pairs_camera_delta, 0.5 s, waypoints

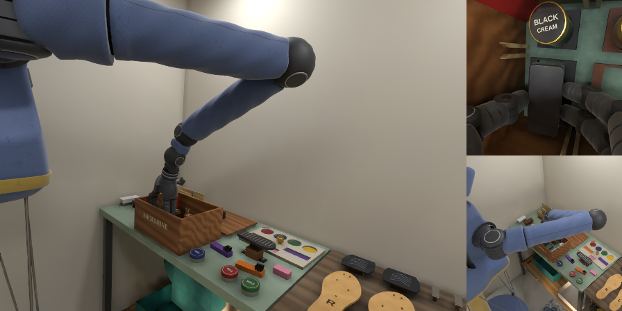R -298 235 972, -33 88 35, 68 48 -56, 37, tips 0 -29 176, 15 30 178, -15 30 178. Base. Camera 421, 7 -99 -11

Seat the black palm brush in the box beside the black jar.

position x=+0 y=+1 z=+0 rotation rx=+0.0 ry=+0.0 rz=-0.1 grip=-15 thumb thumb_x=+0 thumb_y=+8 thumb_z=-2 index index_x=+0 index_y=-7 index_z=-2 middle middle_x=+0 middle_y=-9 middle_z=-2 | base forward=+0 left=+0 turn_left=+0.0
